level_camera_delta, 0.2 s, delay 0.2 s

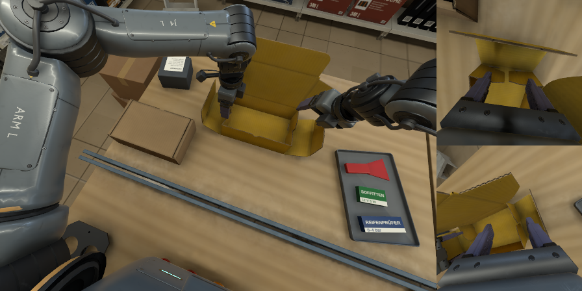R 283 444 276, -5 90 44, 82 29 -50, 70. L 38 520 358, 1 100 1, 33 -2 94, 74. Base. Camera 1466, 0 93 36, 100 0 0

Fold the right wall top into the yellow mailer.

R589514480521479525500 L498513497498500501501 B500500500
